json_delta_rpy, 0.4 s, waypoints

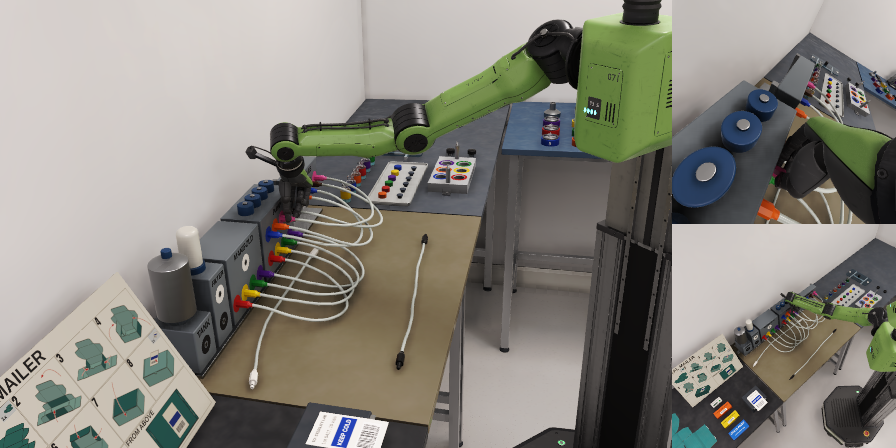R 511 -572 984, 22 8 -97, -74 -63 -22, 7, tips 13 35 124, 24 58 126, 6 56 126, -10 42 57. Base. Camera 1204 872 1720, -45 -78 -43, -85 52 -6

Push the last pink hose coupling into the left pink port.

{"arm": {"position": {"x": -1.7, "y": -0.7, "z": 2.3}, "rotation": {"roll": 0.2, "pitch": 0.7, "yaw": 0.1}, "grip": 0.32, "thumb": {"thumb_x": 2.2, "thumb_y": -11.6, "thumb_z": 0.8}, "index": {"index_x": -0.5, "index_y": 11.6, "index_z": -1.3}, "middle": {"middle_x": 0.4, "middle_y": 13.6, "middle_z": 0.2}, "ring": {"ring_x": 0.6, "ring_y": -2.2, "ring_z": 8.9}}, "base": {"forward": 0.4, "left": 0.0, "turn_left": 0.0}}
